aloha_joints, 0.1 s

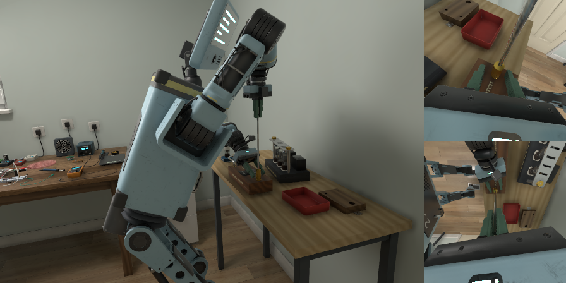R joints 168 8 -114 102 143 -72 148, 368 15 341, -1 1 -100, 97 26 -1, 7. L joints 85 50 -90 133 -133 36 18, 366 25 84, 22 -76 -61, -96 -27 0, 45. Torso joints 426. Base. Camera -84 -1029 506, 23 95 -23, 97 -25 -6
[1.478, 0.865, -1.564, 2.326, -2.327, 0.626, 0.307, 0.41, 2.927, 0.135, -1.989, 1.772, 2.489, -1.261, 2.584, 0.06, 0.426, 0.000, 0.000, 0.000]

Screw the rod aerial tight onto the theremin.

[1.446, 0.824, -1.535, 2.328, -2.393, 0.677, 0.376, 0.41, 2.956, 0.120, -2.028, 1.774, 2.521, -1.241, 2.862, 0.00, 0.426, 0.000, 0.000, 0.000]
